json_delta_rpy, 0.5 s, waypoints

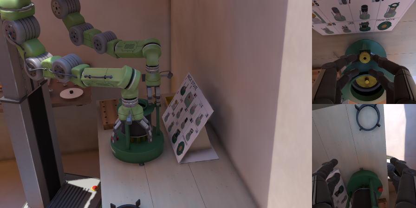R 609 -378 249, 0 0 -100, -96 -27 0, 119, tips 19 -67 146, 18 68 147, -18 67 147, -18 -68 147. L 610 -68 249, 0 0 -100, 33 -94 0, 34, tips 18 27 146, 18 -24 147, -18 -18 145, -18 19 145. Base. Camera 1011 -1473 1034, -23 84 -48, 97 25 -2

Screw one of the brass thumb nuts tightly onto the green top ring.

{"right": {"position": {"x": 0.1, "y": 0.4, "z": 0.3}, "grip": 0.95, "thumb": {"thumb_x": 0.0, "thumb_y": -1.0, "thumb_z": 0.0}, "index": {"index_x": 0.0, "index_y": 0.2, "index_z": 0.0}, "middle": {"middle_x": 0.0, "middle_y": -0.4, "middle_z": 0.1}, "ring": {"ring_x": 0.0, "ring_y": 0.4, "ring_z": 0.7}}, "left": {"position": {"x": 14.5, "y": -11.4, "z": 0.6}, "rotation": {"roll": -0.2, "pitch": -0.1, "yaw": 64.7}, "thumb": {"thumb_x": 0.0, "thumb_y": -2.0, "thumb_z": 0.0}, "index": {"index_x": 0.0, "index_y": -0.7, "index_z": 0.0}, "middle": {"middle_x": 0.0, "middle_y": -5.5, "middle_z": 1.1}, "ring": {"ring_x": 0.0, "ring_y": 5.5, "ring_z": 1.1}}, "base": {"forward": 0.1, "left": 0.3, "turn_left": 0.0}}
